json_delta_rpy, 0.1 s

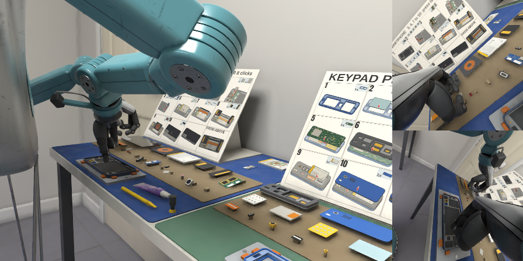R 307 8 41, 0 -1 -100, 57 82 -1, 0, tips 21 44 80, 17 47 124, 6 44 74. L 428 175 48, 1 0 -100, -100 -3 -1, 2, tips 18 -34 105, 19 -58 107, 6 -43 73. Base. Camera 24 -680 252, 61 77 -19, 78 -62 4

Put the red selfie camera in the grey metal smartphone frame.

{"left": {"position": {"x": 4.2, "y": -2.0, "z": -5.2}, "rotation": {"roll": -0.4, "pitch": -0.3, "yaw": 1.7}, "grip": 0.04, "thumb": {"thumb_x": -0.7, "thumb_y": -0.4, "thumb_z": 1.1}, "index": {"index_x": -0.5, "index_y": -2.6, "index_z": 1.4}}}
